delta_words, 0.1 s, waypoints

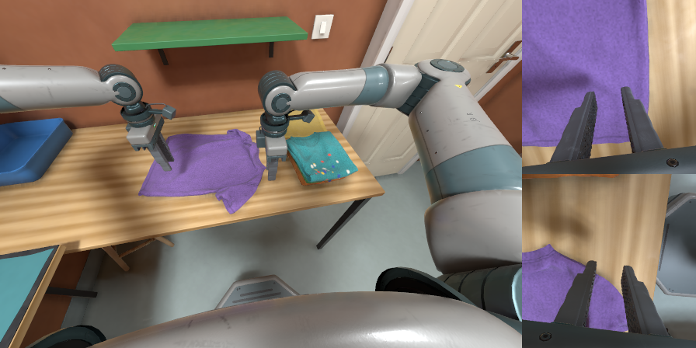R 33 441 355, 0 100 0, 9 0 -100, 32. L -316 444 396, -1 100 -1, 11 -1 -99, 32. Base. Head -9 52. Camera 549, 0 79 62, 100 0 0

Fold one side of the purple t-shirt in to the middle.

R left 1 down 11 tipaway 1 L right 14 down 10 away 24 cw 1 B500500500 E502499
